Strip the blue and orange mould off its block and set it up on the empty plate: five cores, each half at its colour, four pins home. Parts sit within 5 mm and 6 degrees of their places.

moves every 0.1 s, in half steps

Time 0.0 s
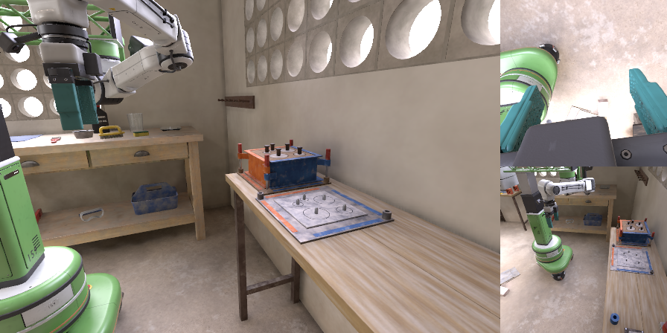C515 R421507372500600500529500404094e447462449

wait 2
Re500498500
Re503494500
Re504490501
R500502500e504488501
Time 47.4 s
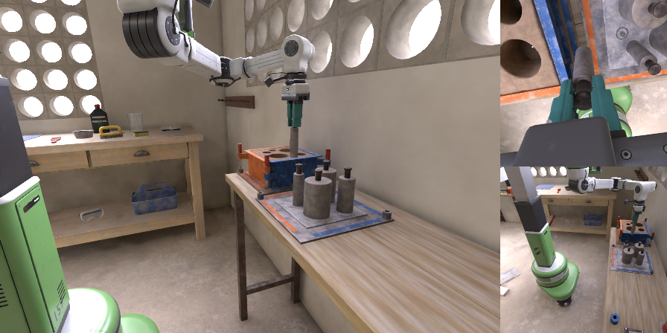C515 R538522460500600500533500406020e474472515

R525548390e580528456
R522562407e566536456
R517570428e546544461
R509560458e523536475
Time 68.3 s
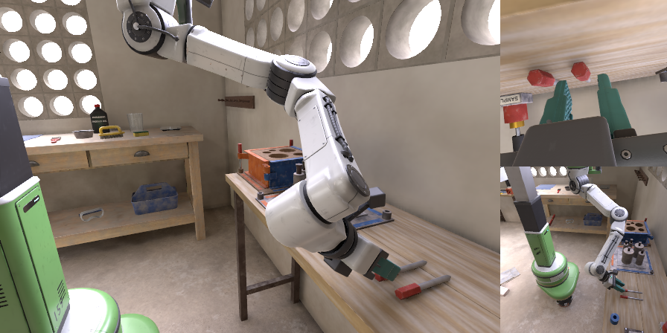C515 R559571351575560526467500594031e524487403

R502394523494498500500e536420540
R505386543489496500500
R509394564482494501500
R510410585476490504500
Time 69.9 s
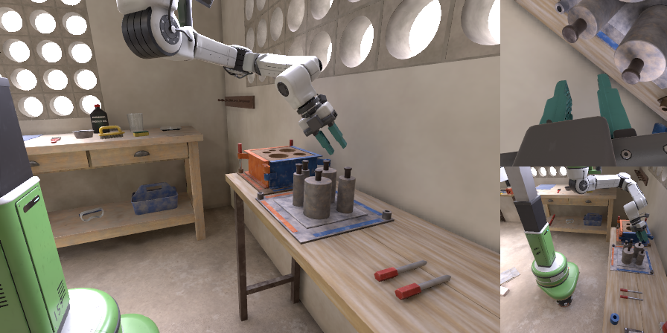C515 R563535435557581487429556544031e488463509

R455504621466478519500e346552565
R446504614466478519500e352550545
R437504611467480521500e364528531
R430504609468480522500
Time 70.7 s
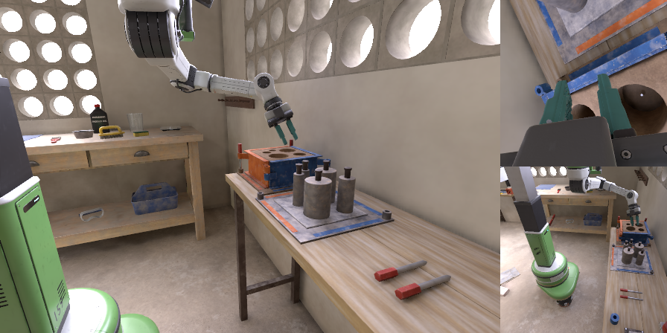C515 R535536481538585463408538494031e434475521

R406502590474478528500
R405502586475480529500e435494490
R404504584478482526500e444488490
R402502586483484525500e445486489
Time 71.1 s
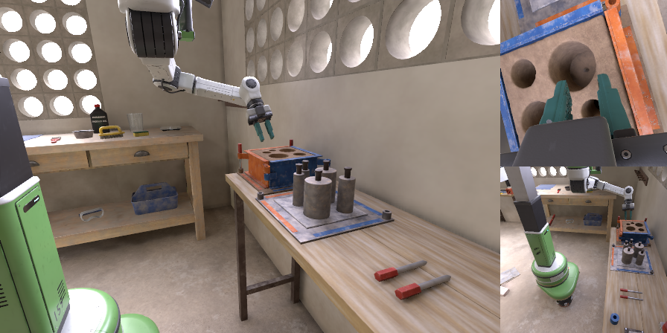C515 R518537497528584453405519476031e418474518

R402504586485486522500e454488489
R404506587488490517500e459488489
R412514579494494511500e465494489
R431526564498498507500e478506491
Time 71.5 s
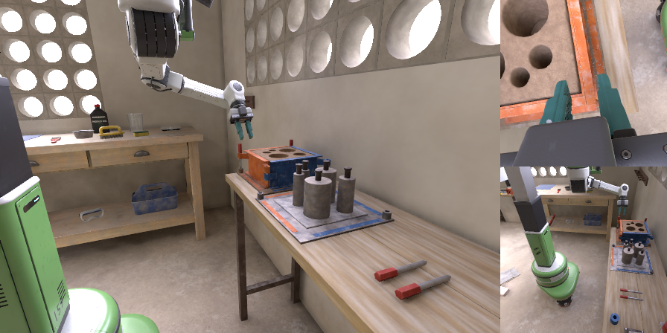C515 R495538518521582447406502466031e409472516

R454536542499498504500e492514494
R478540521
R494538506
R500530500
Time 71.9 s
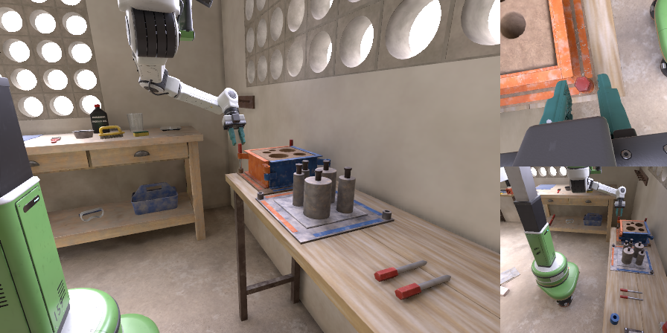C515 R489545523520582446406500465031e408476515

R501520499
hold
hold
hold
R500500500500500500469
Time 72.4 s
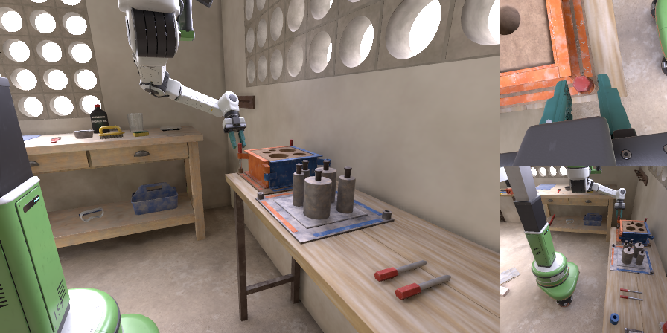C515 R489549523520582446406500465031e409478515

hold
hold
hold
hold
hold
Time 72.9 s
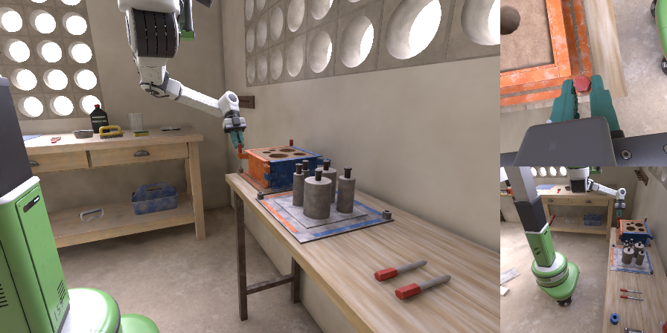C515 R489549523520582446406500465017e409478515

hold
hold
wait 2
R500484500
R500466500
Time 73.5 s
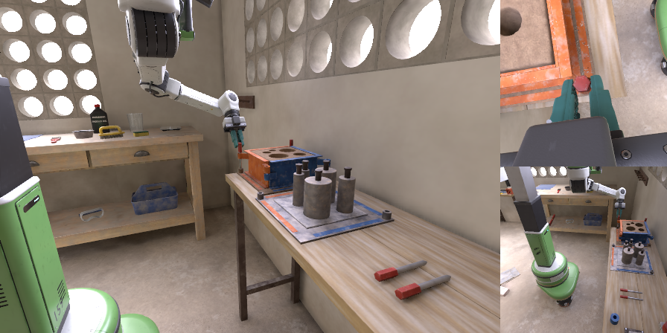C515 R489547523520582446406500465017e408477515

R500446500e491466505
R499432499e489456505
R497426500e491456505
R499426499e493460504
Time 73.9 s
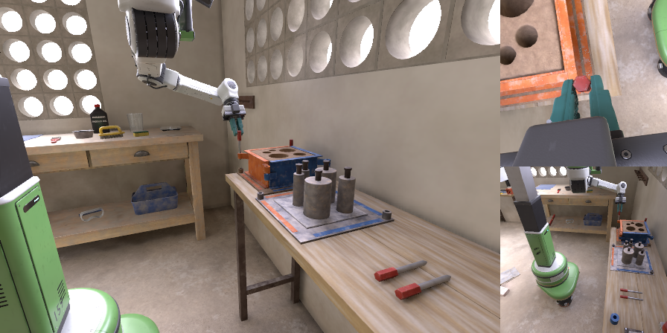C515 R489533523520582447406500465017e406469516

R500426500e490462501
R503426497e493458501
R517424481501502499500
R533428460501504496500
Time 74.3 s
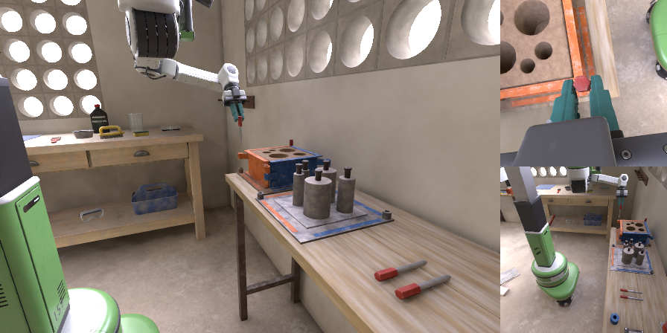C515 R491518521520582447406501466017e405460516

R556450432503506492500e514482506
R574474409507508487500e522494509
R585496398513512482500e530508510
R585510398516516476500e535536511
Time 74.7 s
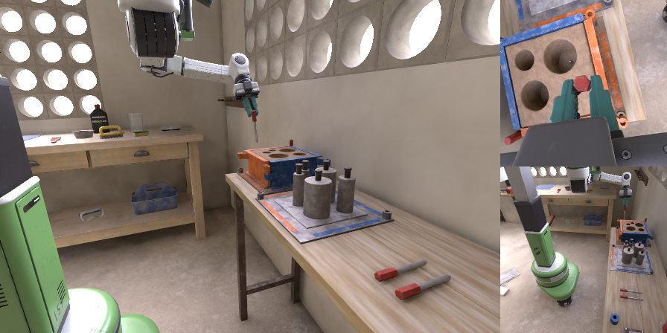C515 R507513502525584451405513473017e409459518

R585512398522518471500e542548509
R584516397526522469500e549542511
R581516397527524468500e563532511
R580518395529524469500e576538510
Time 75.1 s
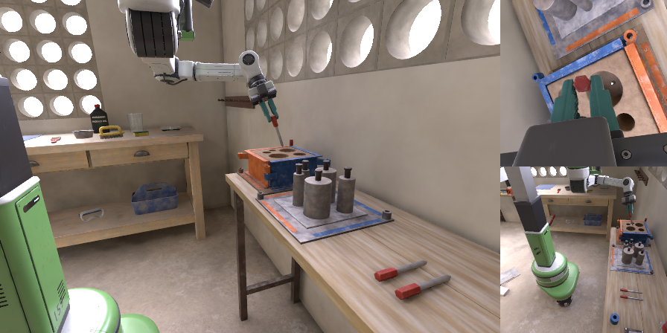C515 R524517480536585462407537494017e420467520

R577516395530522471500
R573516391532522472500
R569516390533524474500
R563516387534524475500
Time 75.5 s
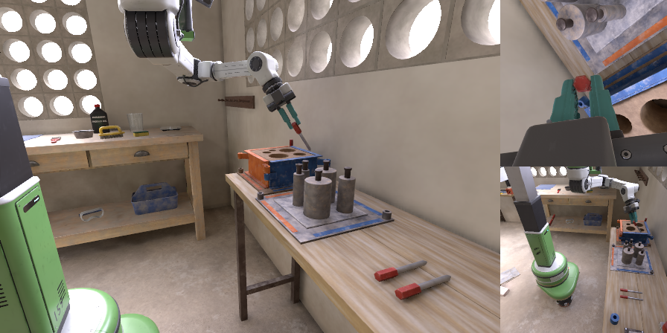C515 R540521457548584475417553519017e442470522

R559516385536524477500
R552514384537522478500
R543514381539522480500
R535514378537522481500e674484424
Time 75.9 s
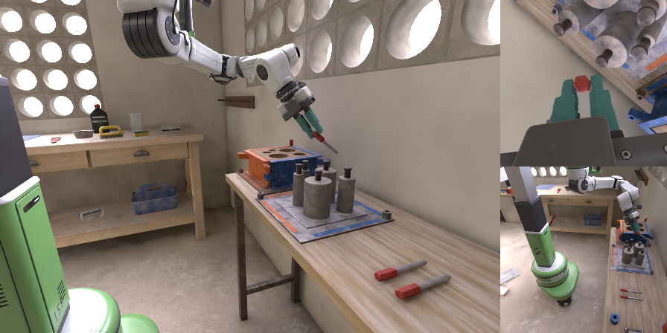C515 R550524432558581489431555547017e475469515

R526516375539522482500e674480401
R518516374540520484500e666492376
R511518373541520485500
R507522374543520487500
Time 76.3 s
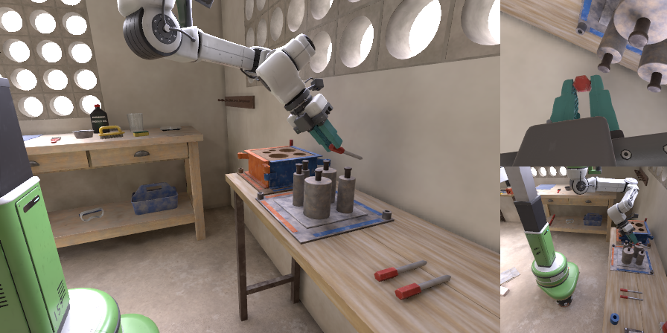C515 R553528409565576501444547568017e510467490

R505530376544520488500
R504538377544518491500
R504550383543516492500
R502562390541516494500
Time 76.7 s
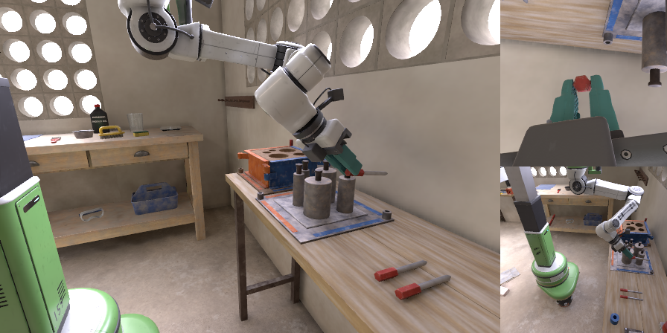C515 R555536384571569516457525587017e529471453

R502580401537514495500
R502592412533512496500
R500606434526510498500
R501614452516508499500e475562416
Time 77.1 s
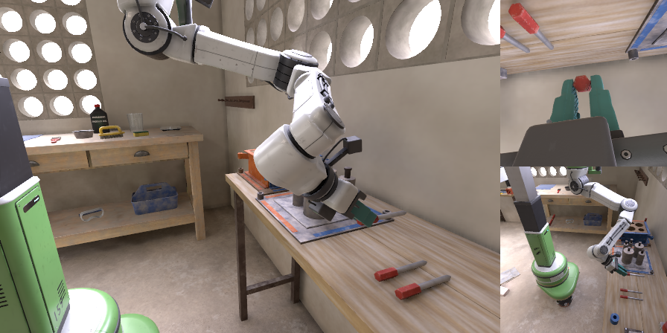C515 R556555365575561526465504594017e529482423

R500604475508504500500
R499582487
R499560496
R500540500500500500500
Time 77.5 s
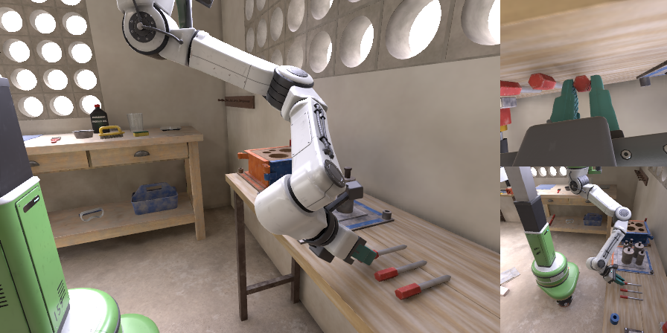C515 R556575362575560527466500594017e524492415

R500520500
hold
hold
hold
R499500501500502500514
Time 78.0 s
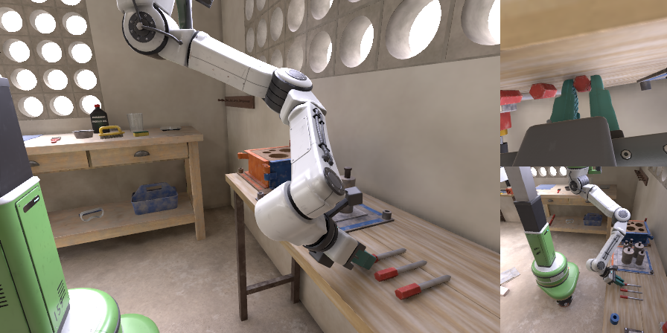C515 R556576362575560527466500594017e524494414

hold
hold
R500500500
hold
hold
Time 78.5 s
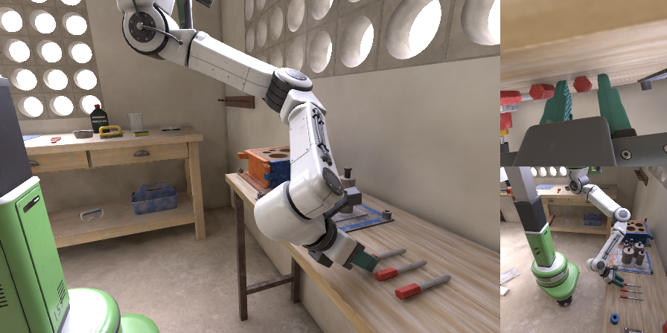C515 R556576362575560527467500594031e524494414

R500500500
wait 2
R500480500
R499456501
R501422510496498499500
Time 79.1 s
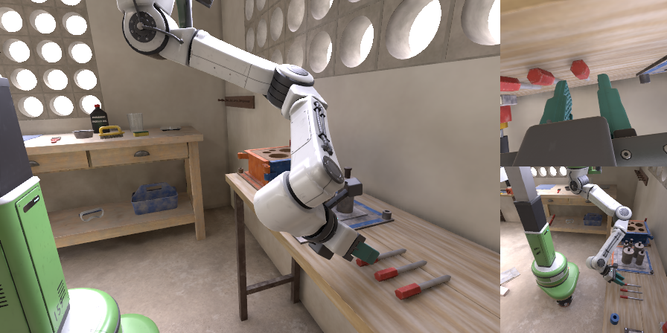C515 R555570362576560526467500594031e525491415

R501398524492494500500e529438544
R499392551484490498500
R496400573476484495500
R495418596466478494500
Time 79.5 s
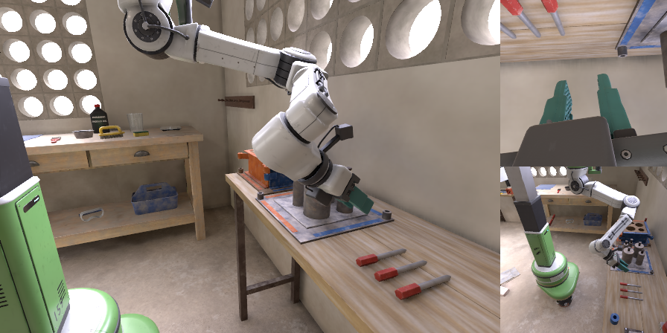C515 R555549374575562524459514590031e530479430

R497432609461472494500
R496446620455468493500
R496458623449464493500
R493468626446462493500e432502666
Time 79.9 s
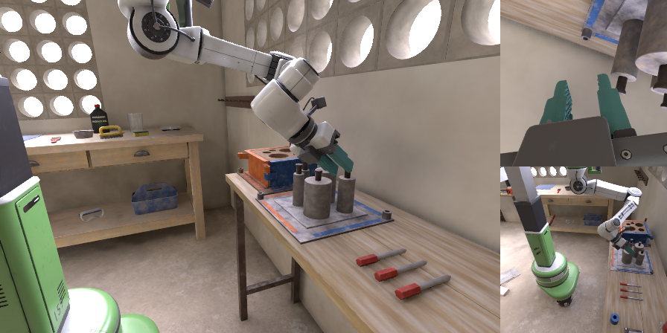C515 R554538399572566519441545568031e525476463

R493474626446462493500e412502660
R495478627448462495500
R495484627448460498500
R495488630449460499500
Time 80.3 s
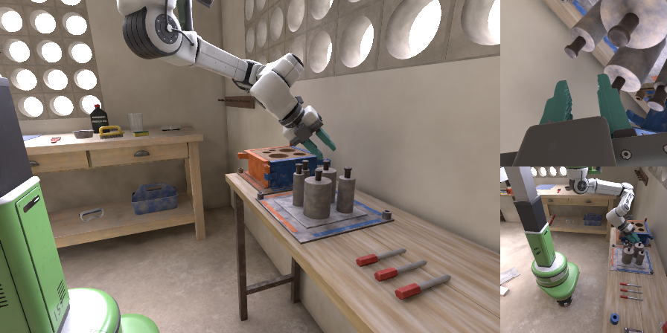C515 R553534426570570513429565527031e502477496

R495492630450460500500
R495494630450458500500
R495496630450458500500e340508568
R493498631450458500500e348506547
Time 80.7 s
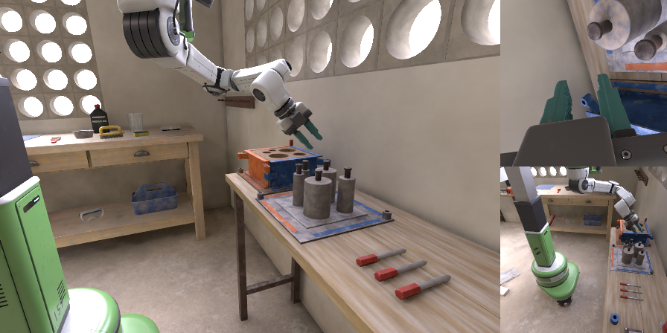C515 R552533453567574507428566480031e469480515

R493500631452458502500e362504530
R493502629452456505500
R493502629452456505500
R495502630452456505500
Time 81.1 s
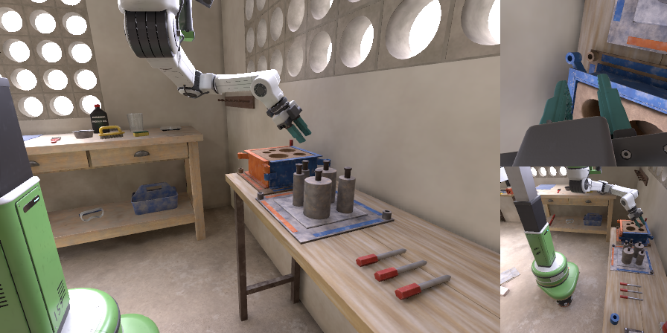C515 R550533480563578501440549437031e443481519

R495502630453456506500
R495502627455456508500
R495500627456456509500
R493500629462458509500
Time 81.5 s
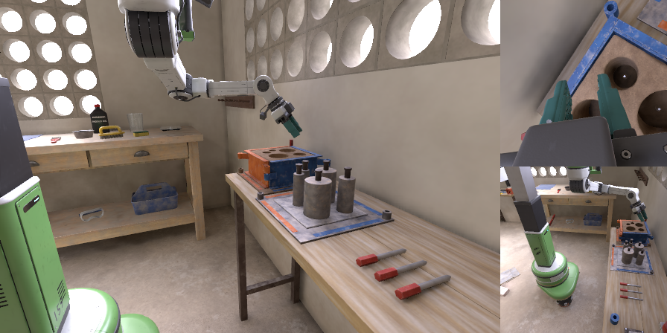C515 R549533508559580494463521409031e432484518

R493502629466464508500e499504499
R493510626473472507500
R495518622480478505500
R497538598489486503500
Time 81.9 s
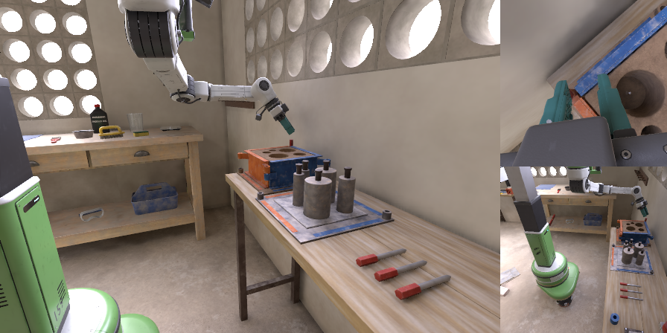C515 R548536534557582490481501402031e434486518

R497552569496492501500
R499554534
R500544511e511516495
R500532500
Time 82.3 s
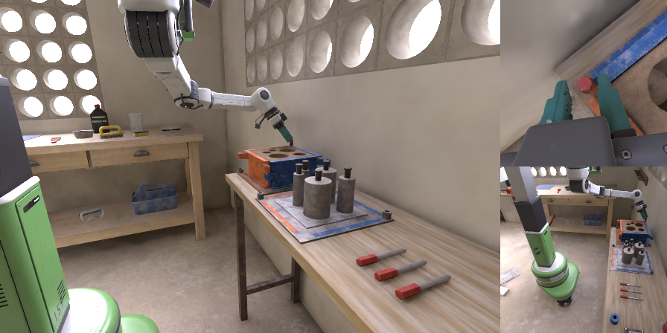C515 R548547541557582490483500401031e438491516

R499522499500500500500
R500512497
hold
hold
hold
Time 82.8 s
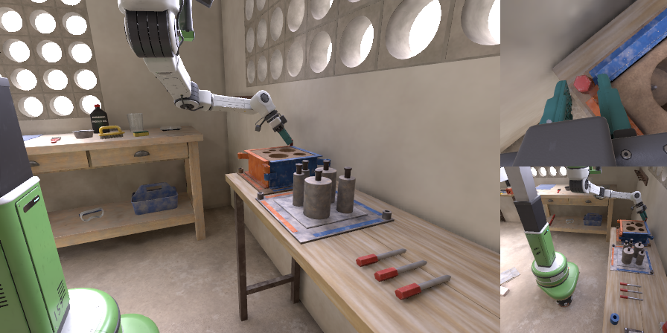C515 R548549541557582490483500401031e438493515

R500500500501500501469
hold
R500498500500500500500
hold
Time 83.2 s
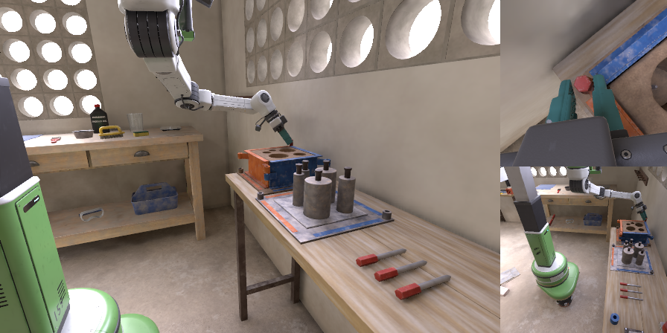C515 R548549541557582491483500401018e438492515

hold
hold
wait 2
R499486499
R499468499
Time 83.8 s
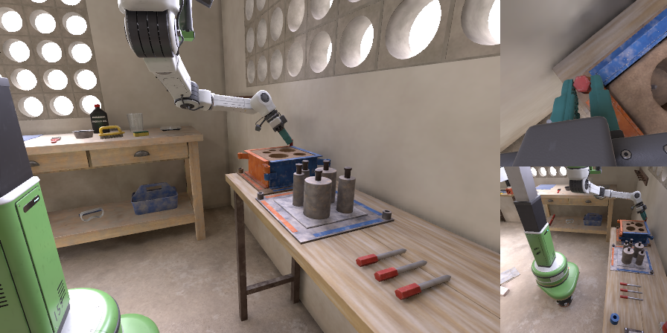C515 R548549541557582491483500401017e438492515

R500446500
R500432500
R500426500e493458515
R500424500e495454515
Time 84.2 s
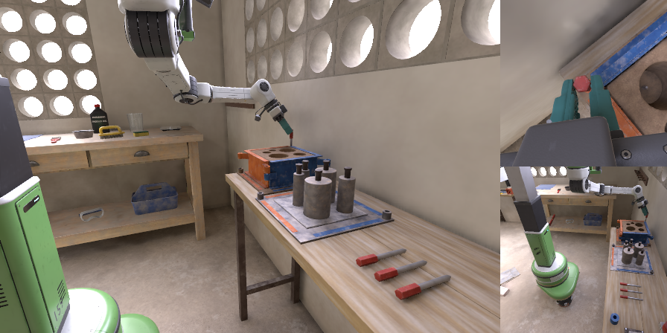C515 R548537541557582491483500401017e437486518

R501426499e496458513
R500426494e497460511
R501430472501502499500e490464510
R501434446504506499500e484466507
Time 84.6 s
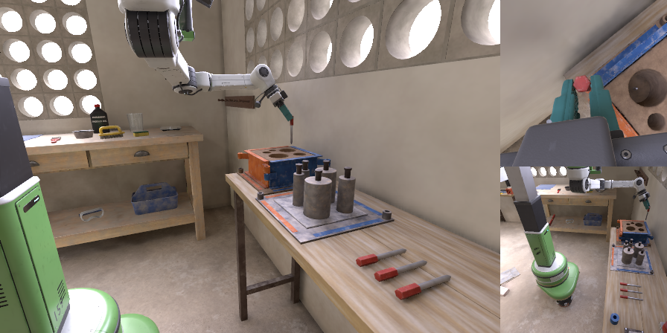C515 R548520538557582491483501401017e435477520

R502458410510512496500e479476504
R502478384517518495500e479486501
R502496370524528493500e487490501
R502502370531536492500e497486503
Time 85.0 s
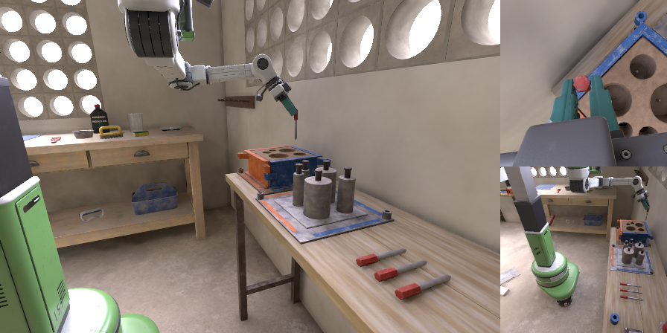C515 R548514516558581494470514405017e432473521

R502506370538542491500e507482504
R502504370544544491500
R502506370545546492500e542490504
R504508369547546494500e561510500
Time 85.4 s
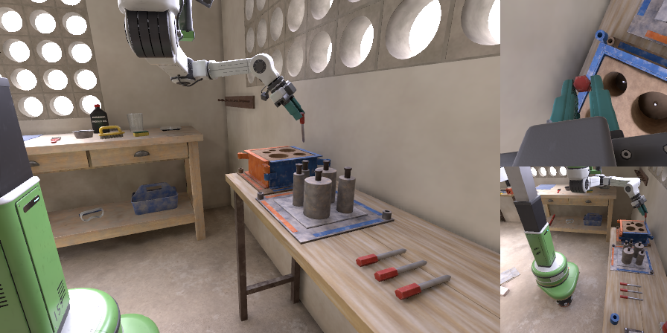C515 R549516489562578499445543428017e436469522

R504510371547546494500e576510496
R504510371548546495500e598492495
R502514370550544497500e622480488
R504514371550544497500
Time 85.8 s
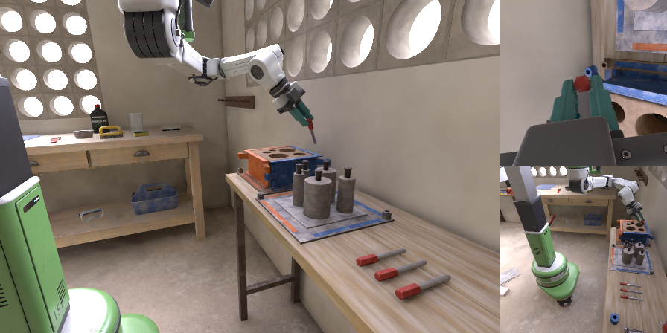C515 R550518465565576504431562463017e457469521

R502516376548542498500
R501520377550540500500e668468438
R502524376550540500500e676468409
R504526374551542501500e669480384
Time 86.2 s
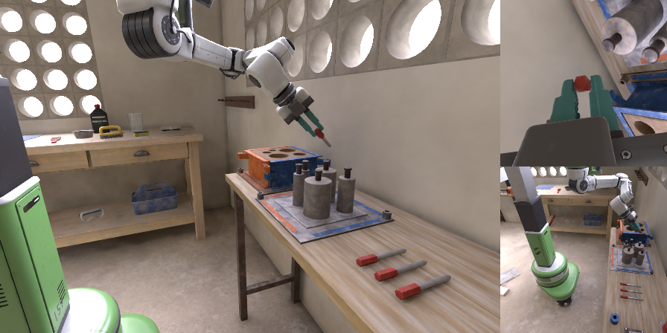C515 R550523435569571512428567515017e491463507

R504530374552542502500e655492364
R501536374554540504500
R501542377554538504500
R501548380554538504500
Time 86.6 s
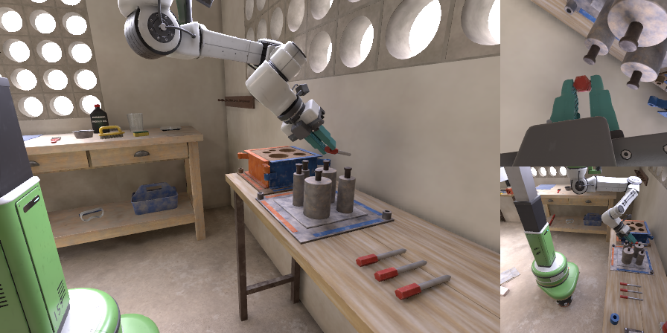C515 R551531409572567518437551559017e520463476

R501556383554538507500
R501566388552538508500
R501578397548534507500
R502588407541528505500
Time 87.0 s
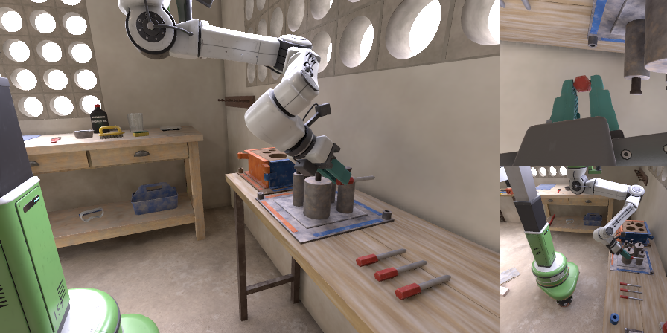C515 R552542388574563523453523585017e531469442

R500600425532522505500e495554380
R498608443524516505500
R499600465514510503500
R499582482e479562473
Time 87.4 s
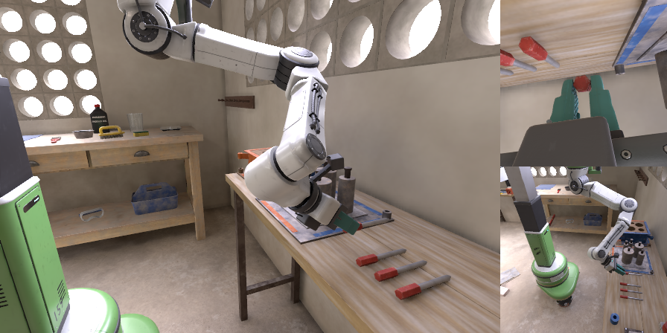C515 R552566373575560527466501594017e529482421

R499560496501502501500e483550494
R499542499
R500522500
hold
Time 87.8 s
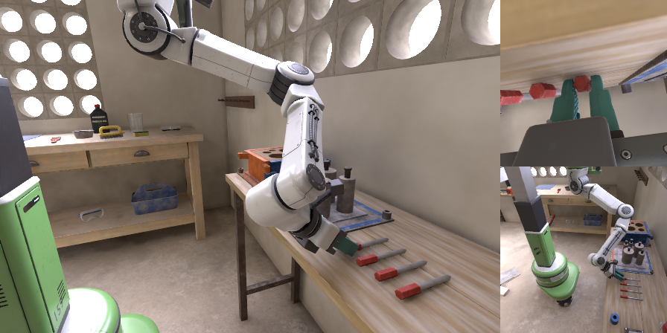C515 R552576372575560527467500594017e526490420

hold
R500502500499500501514
hold
hold
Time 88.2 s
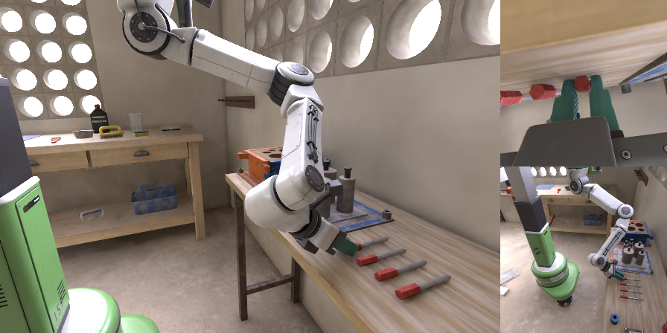C515 R552576372576560527467500594019e526490420

R500500500
hold
hold
hold
hold
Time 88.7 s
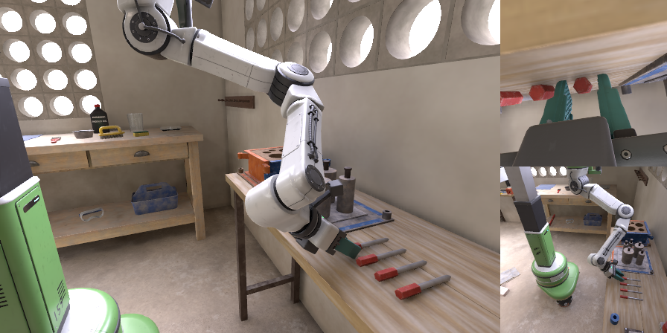C515 R552576372575560526467500594030e526490420

R500480500
R500456503500498500497
R501424513493494498500
R502402526483486500500
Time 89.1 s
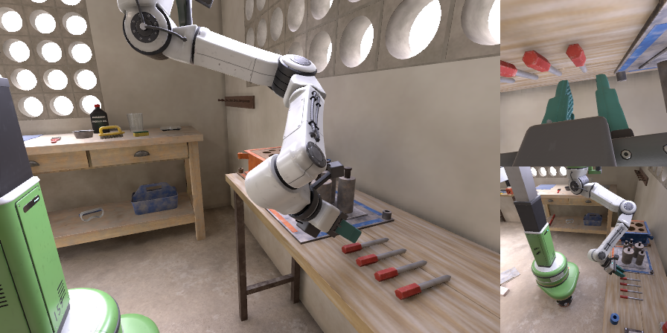C515 R552565374575561526464504593027e528485423

R506396550463472499500
R506406569449458499500e503460625
R507422585438446499500e486478644
R508436589435438499500
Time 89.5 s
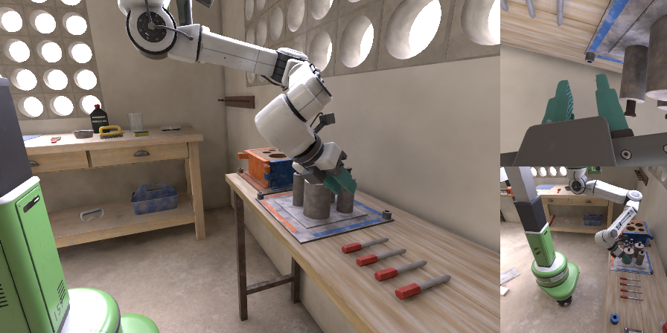C515 R553546389567570524438536569027e529476448

R508450595434434500500
R508456598436430500500
R508462601439428500500
R508468601442426503500
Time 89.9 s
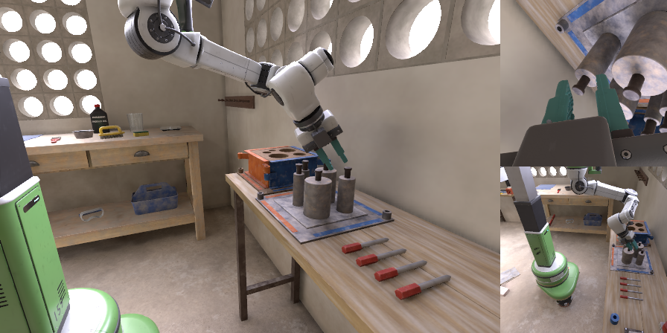C515 R555537409555581520417555508027e516482477

R509472602445426503500
R509474602449424505500e412542576
R508476603452420505500e417538561
R509478605455418508500
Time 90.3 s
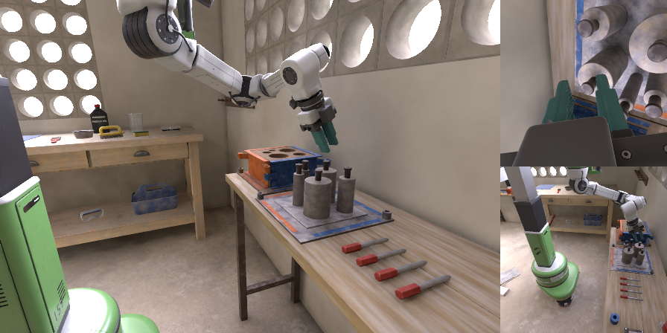C515 R556532428543589516426545451027e497491494

R508482606457418508500
R508484606462418509500e446516530
R508488606466416511500e458494532
R508490606467414512500e468476533
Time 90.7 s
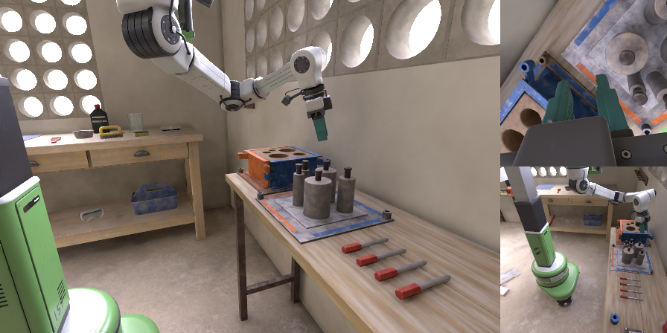C515 R558529454527596510476516404027e485495501

R509500611471416514500e470484526
R509510613476420512500e473500515
R509534602484438510500e473516507
R507552585490458507500
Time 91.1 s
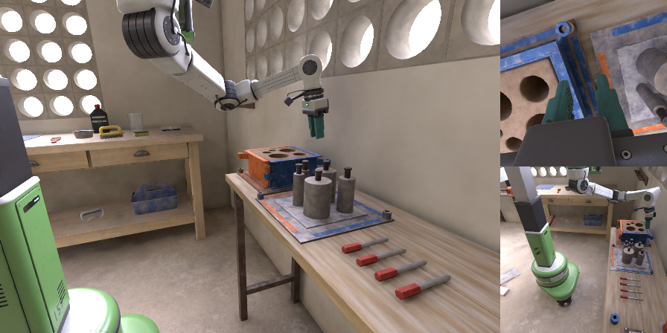C515 R560532474516599505523501403027e478495505

R506554552496478504500
R502544523499490501500
R500524503
hold
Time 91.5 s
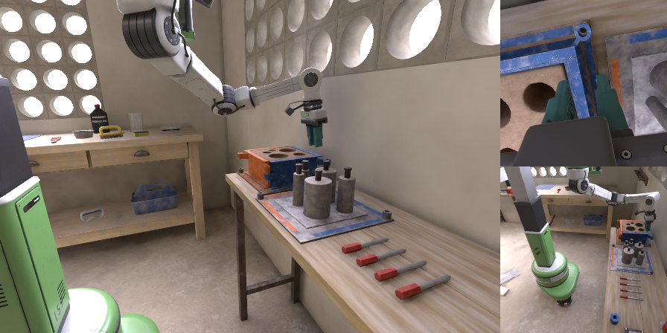C515 R561541481513599504534499406027e476499504

R500498500
hold
hold
R507504502501506496500
R517510503503510489500
